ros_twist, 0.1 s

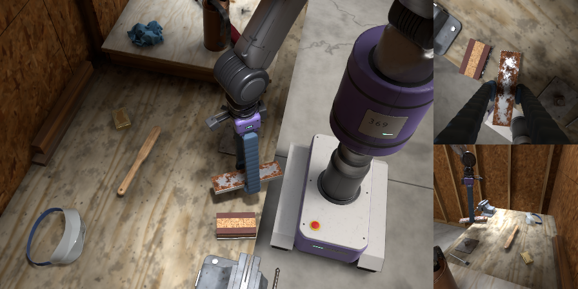R 451 -370 117, -6 8 -99, -86 -51 1, 49. Camera 1052 -299 1139, -55 -15 -83, -25 97 0

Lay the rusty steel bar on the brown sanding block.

twist: {linear: {x: 0.090, y: -0.007, z: 0.006}, angular: {x: 0.04, y: -0.02, z: -0.73}}
gripper: {position: 0.035}
